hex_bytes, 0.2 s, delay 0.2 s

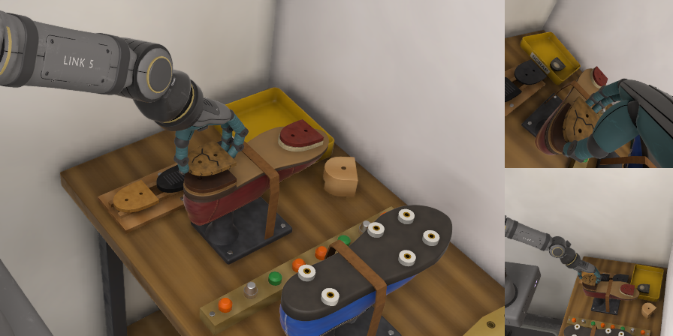R -14 738 822, 0 100 0, 80 0 60, 56, tips 13 6 104, 18 74 105, 3 74 105. Base. Camera 914, 4 68 74, 100 -6 0

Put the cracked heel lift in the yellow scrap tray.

7FF8037F88008008007D9800800800800800800800800800800800800
